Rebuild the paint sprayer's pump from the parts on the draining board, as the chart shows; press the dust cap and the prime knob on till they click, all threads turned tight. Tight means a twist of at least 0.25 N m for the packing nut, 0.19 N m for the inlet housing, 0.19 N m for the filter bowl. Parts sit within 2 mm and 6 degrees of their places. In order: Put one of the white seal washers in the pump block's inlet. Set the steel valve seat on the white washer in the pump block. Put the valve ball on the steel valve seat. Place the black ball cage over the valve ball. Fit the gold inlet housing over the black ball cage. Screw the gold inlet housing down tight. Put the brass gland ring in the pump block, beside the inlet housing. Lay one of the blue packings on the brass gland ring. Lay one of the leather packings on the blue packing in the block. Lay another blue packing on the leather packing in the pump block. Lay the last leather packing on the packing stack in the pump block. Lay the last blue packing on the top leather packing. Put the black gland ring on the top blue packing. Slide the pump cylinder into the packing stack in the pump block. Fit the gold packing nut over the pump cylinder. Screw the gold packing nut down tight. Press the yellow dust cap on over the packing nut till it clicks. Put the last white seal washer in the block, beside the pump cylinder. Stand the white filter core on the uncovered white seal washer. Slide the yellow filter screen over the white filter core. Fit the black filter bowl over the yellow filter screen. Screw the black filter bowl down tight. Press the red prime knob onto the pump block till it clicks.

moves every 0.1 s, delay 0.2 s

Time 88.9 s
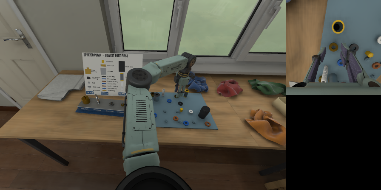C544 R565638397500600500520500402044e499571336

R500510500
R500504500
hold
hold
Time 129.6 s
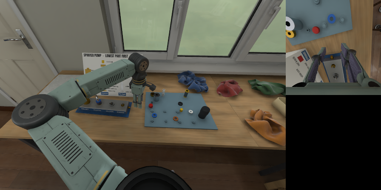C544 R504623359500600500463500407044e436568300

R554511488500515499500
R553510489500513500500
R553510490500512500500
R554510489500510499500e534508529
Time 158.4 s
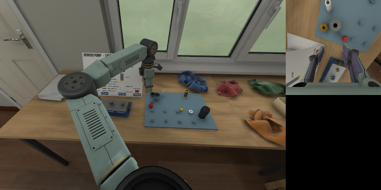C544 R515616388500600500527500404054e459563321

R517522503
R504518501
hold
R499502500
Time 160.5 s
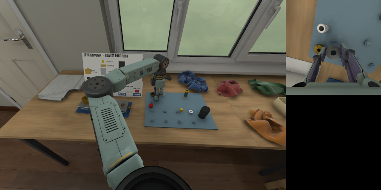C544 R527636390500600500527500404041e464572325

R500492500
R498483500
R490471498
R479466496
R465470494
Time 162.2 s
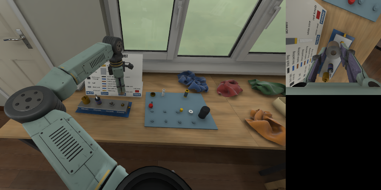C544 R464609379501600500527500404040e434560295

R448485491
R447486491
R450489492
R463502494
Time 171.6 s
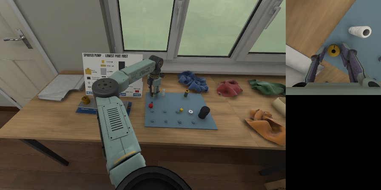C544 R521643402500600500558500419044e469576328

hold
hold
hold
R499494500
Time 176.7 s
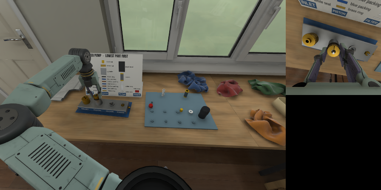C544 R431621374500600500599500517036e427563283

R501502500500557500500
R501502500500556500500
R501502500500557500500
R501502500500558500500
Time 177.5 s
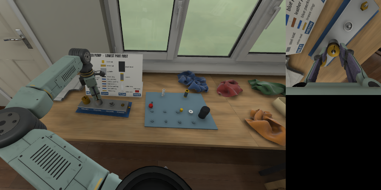C544 R432621374500600500533500405036e426567284

R501502500500557500500
R501502500500557500500
R501502499500557500500
R501502499500557500500
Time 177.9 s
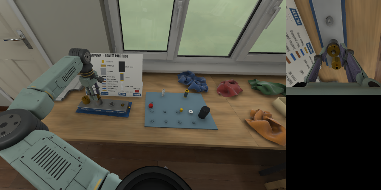C544 R432621374500600500454500411036e426568284

R501502499500557500500
R501502499500554500500
R501502500500535500500
hold
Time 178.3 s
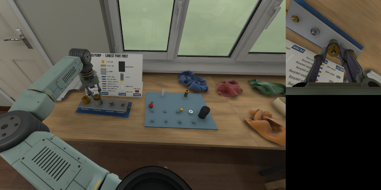C544 R432621373500600500404500471036e426570284

hold
hold
R501502500500501500511
hold
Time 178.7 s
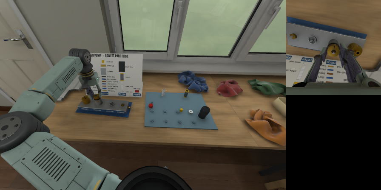C544 R432621374500600500400500491036e426570284

hold
hold
R499499500500487500500
R499500500500465500500
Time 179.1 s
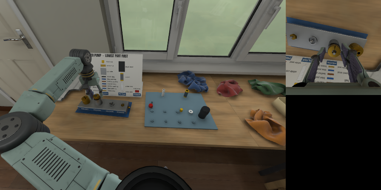C544 R432621373500600500400500492047e426570284

R499500500500448500500
R500500500500443500500
R500500500500442499500
R500500500500442499500
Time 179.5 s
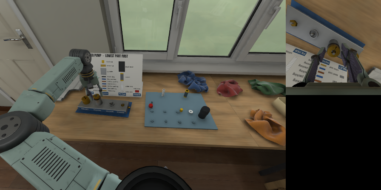C544 R432621373500600500418500443047e426569283

R499500500500441500500
R500499500500442500500
R501500500500442500500e500499500
R500500500500441500500
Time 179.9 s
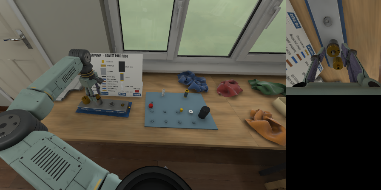C544 R431621373500600500485500401047e426567283

R500500500500442500500
R500500500500442500500
R500500500500442500500
R500500500500442500500
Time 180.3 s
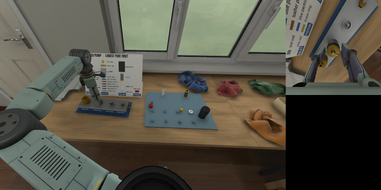C544 R432621373500600500563500423047e426566283

R500500500500441500500
R500500500500442500500
R500500500500442500500
R500500500500443500500
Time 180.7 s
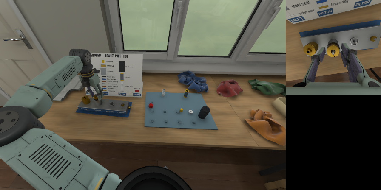C544 R432621373500600500600500495047e427563283

R500500500500442500500
R500500500500442500500
R500500500500441500500
R500499500500443500500
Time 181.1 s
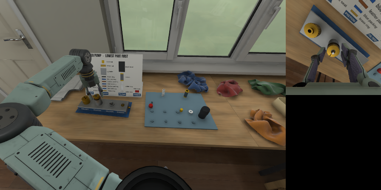C544 R432622373500600500571500570047e427560283

R500500500500442500500
R500500500500443500500
R500500500500441500500
R500500500500442500500
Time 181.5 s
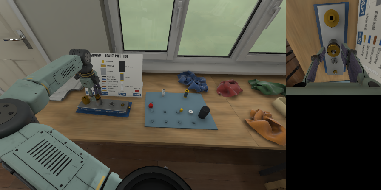C544 R432621373500600500497500600047e429557283

R500500500500442500500
R500500500500442500500
R500500500500454500500e502495500
R500499500500476500500
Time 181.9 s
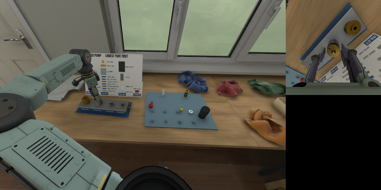C544 R432622373500600500424500565047e430552283

R500500500
hold
R500500500500500500478
hold
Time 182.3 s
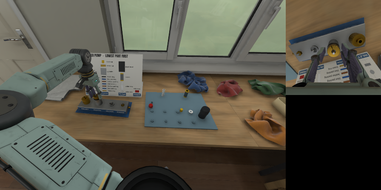C544 R432621374500600500408500538047e430552284

R500500500
hold
hold
hold
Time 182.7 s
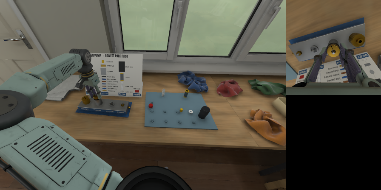C544 R432621374500600500408500538036e430552284

R500500500500513500500
R500501500500535500500
R500501500500551500500
R500501500500558500500
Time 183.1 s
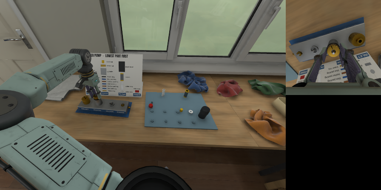C544 R432621373500600500413500549036e430553283

R500501500500560500500
R500501500500559500500
R500501500500558500500
R500501500500558499500
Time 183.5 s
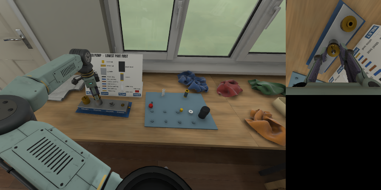C544 R432621373500600500476500597036e428557283

R501501500500559500500
R501501500500559500500
R501501500500559500500
R501501500500559499500
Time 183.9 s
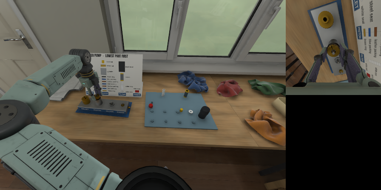C544 R432621373499600500555500583036e427560283

R501501500500558499500
R501501500500558500500
R501501500500558500500
R501501500500558500500
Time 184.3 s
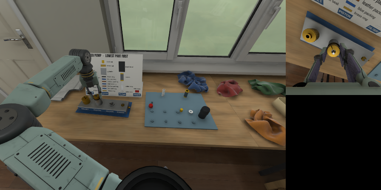C544 R431621373500600500599500515036e427563283

R501501500500559500500
R501501500500558500500
R501501500500559500500
R501501500500558500500
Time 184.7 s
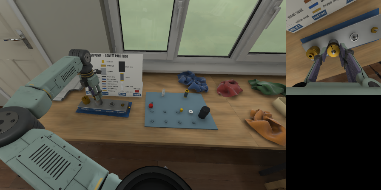C544 R431621374500600500577500437036e426566283

R501501500500558500500
R501501500500559500500
R501501500500559500500
R501501500500559500500
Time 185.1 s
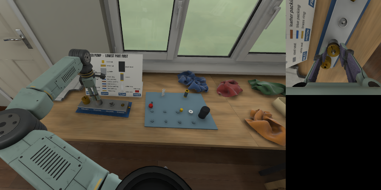C544 R431621374500600500506500400036e426568284

R501501500500560500500
R501501500500559500500
R501501500500558500500
R500501500500559500500
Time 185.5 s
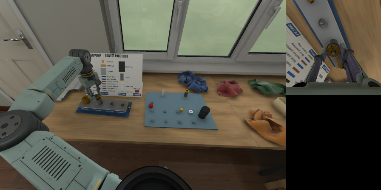C544 R431622374500600500430500429036e426569284

R500501500500547500500
R500501500501525500500
hold
hold
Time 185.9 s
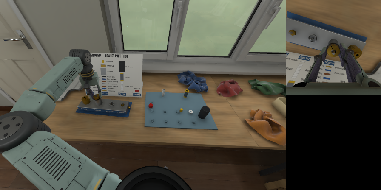C544 R432622374500600500400500492036e426570284

hold
R500500500500500500511
hold
R500500500
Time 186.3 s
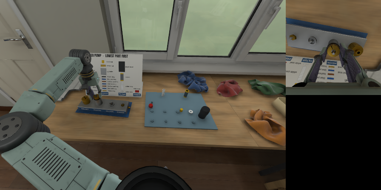C544 R432622374500600500400500494036e426570284

hold
R500500500500487500500
R500500500500465500500
R500500500500449500500
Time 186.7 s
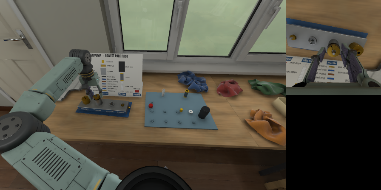C544 R432622374500600500400500493047e426570284

R500500500500443500500
R500500500500442500500e500500500
R500500500500442500500
R500500500500441500500
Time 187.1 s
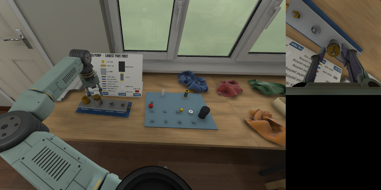C544 R432622374500600500429500429047e426569284

R500500500500442500500
R500500500500441499500
R500500500500441500500
R500500500500442500500
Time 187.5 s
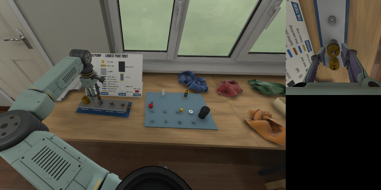C544 R432622374500600500505500400047e426568284

R500500500500443500500
R500500500500441500500
R499500500500442500500
R500500500500443500500
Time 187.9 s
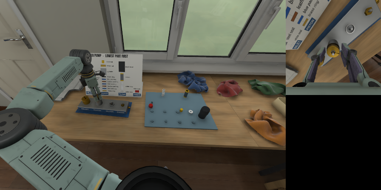C544 R432622374500600500570500429047e426566284

R500500500500442500500
R500500500500441500500
R500500500500441500500
R500499500500442500500
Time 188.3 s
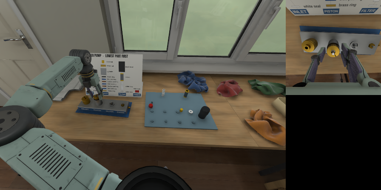C544 R432622374500600500599500514047e427563283

R500500500500441500500
R500500500500442500500
R500500500500441500500
R500500500500441500500
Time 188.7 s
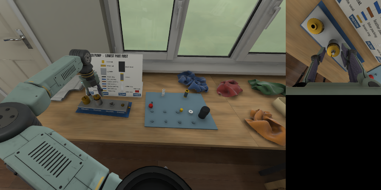C544 R432622374500600500556500583047e428560283

R501500500500443500500
R500499500500442500500
R500499500500442500500e502494500
R500500500500442500500
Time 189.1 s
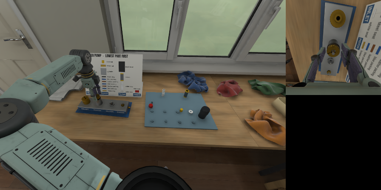C544 R432622374500600500476500597047e429556283

R500500500500442500500
R500500500500454500500
R500500500500476500500
R500500500
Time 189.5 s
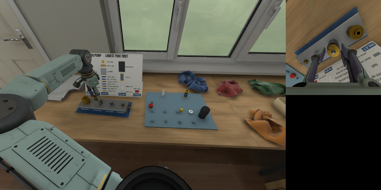C544 R432622374500600500413500550047e430553283

R500500500500499500500
R500500500500500500478
R500500500
hold
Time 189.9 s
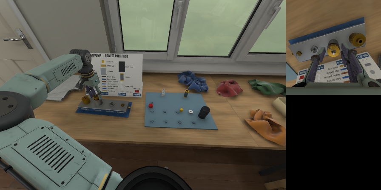C544 R432622374500600500408500538047e430553283

hold
hold
hold
R500500500500512500500
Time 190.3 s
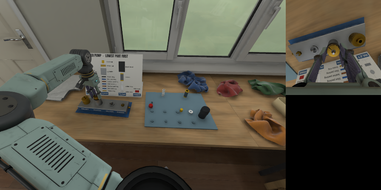C544 R432622374500600500408500539036e430553283

R500500500500534500500
R500500500500552500500
R500500500500557500500
R500500500500558500500
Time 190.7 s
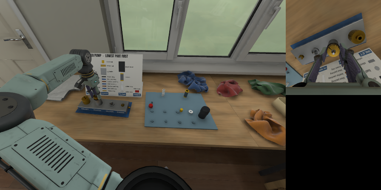C544 R432622374500600500424500565036e429555283

R500500500500558500500
R500500500500558500500
R500500500500558500500
R500500500500558500500
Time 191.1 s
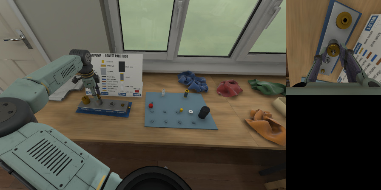C544 R432622373500600500496500600036e428558283

R500500500500559500500
R500500500500559500500
R500500501500560500500
R500500501500559500500
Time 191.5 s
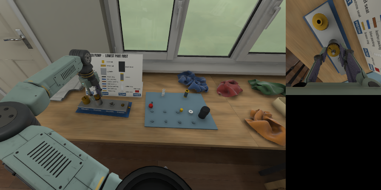C544 R432622373500600500571500570036e427562283

R501500501500558500500
R501500501500558500500
R501500500500559500500
R501500500500558500500
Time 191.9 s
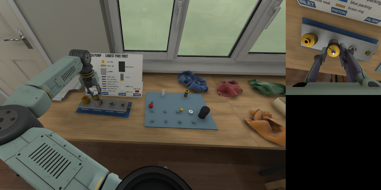C544 R431622373500600500600500494036e427564283

R501500500500559500500
R501500500500558500500
R501500500500558500500
R501500500500559500500
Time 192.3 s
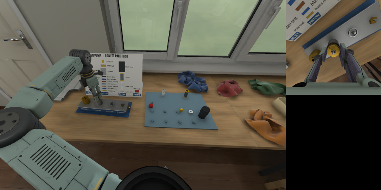C544 R431622373500600500563500423036e426566283

R501500500500559500500
R501500500500559500500
R501500500500558500500
R501500500500558500500
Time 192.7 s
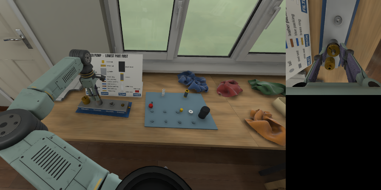C544 R431622374500600500485500401036e426568284

R501500499500560500500
R501500499500559500500
R501500499500558500500
R501500499500546500500
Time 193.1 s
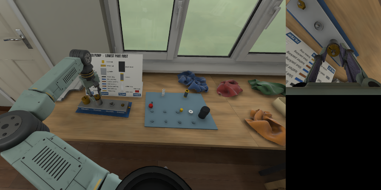C544 R431622374500600500417500445036e426570284

R500500499500524500500
hold
hold
hold
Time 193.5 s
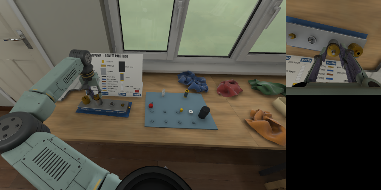C544 R432622374500600500400500493036e426570284

R500500499500500500511
hold
R500500500
hold
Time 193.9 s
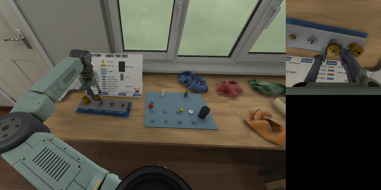C544 R432622373500600500400500494040e426570283

R500500500500487500500
R500500500500465500500
R500500500500448500500
R500500500500443499500e500501501
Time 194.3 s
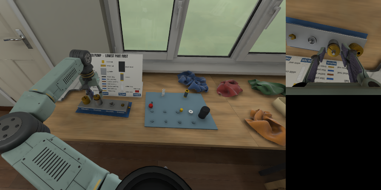C544 R432622373500600500402500481047e426570283

R500500500500442499500
R500500500500442500500
R500500500500442500500
R501500500500442500500
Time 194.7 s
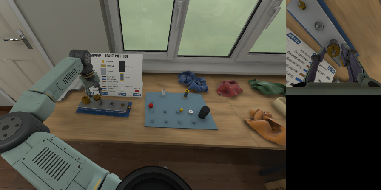C544 R432622374500600500447500416047e426570284

R500500500500441500500
R500500500500441500500
R499500500500443500500
R500500500500442500500
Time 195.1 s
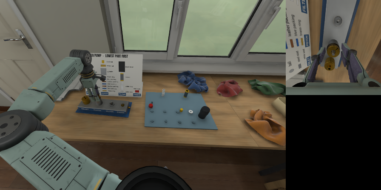C544 R432622374500600500527500404047e426568284

R500500500500441500500
R500500500500441500500
R500500500500442500500
R500500500500442500500
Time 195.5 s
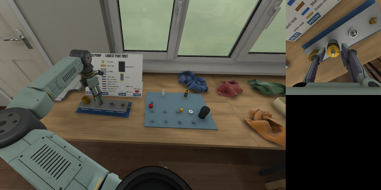C544 R432622373500600500589500455047e426565283

R500500500500442500500
R500500500500442500500
R500499500501441500500
R500500500500441500500
